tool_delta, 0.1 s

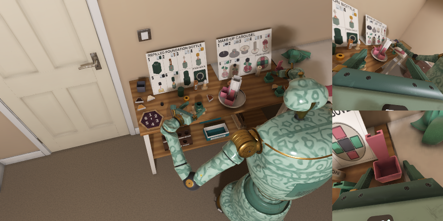R 783 1312 1303, -15 61 78, 98 0 20, 83. L 110 1076 813, 70 7 71, 69 -31 -65, 110. Base. Camera 1338, -4 80 59, 100 5 0

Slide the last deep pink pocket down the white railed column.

R500501500500500500501 L500500500 B500500500
